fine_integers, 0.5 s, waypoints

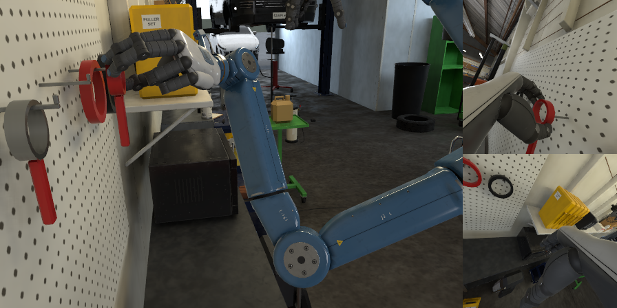R 601 60 834, 0 0 -100, 100 0 0, 136, tips 21 -15 175, 30 148 177, 6 149 178, -18 150 173, -40 147 146. L 696 696 764, 54 80 -27, 58 -58 -57, 61, tips 22 -24 177, 34 -106 178, 9 -106 178, -15 -61 80, -31 -59 72. Camera 135 1117 851, 56 -75 -35, -81 -59 -3
60107,5977,83403,-22217,-22211,35,13630,2121,-1550,17527,2995,14846,17698,561,14916,17795,-1781,14970,17269,-3990,14702,14587,69615,69555,76442,-19492,-3461,-10462,6064,2157,-2410,17667,3415,-10626,17794,889,-10583,17764,-1476,-6113,7952,-3119,-5933,7245

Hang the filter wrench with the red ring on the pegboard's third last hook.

60017,5937,83441,-22215,-22210,6,13630,2120,-1548,17527,2995,14843,17699,560,14914,17796,-1782,14968,17270,-3990,14700,14588,72106,72163,76129,-19566,-3445,-10574,4583,2580,-6408,16664,3185,-8546,17384,820,-8800,17179,-1470,-6130,7932,-3050,-5924,7252
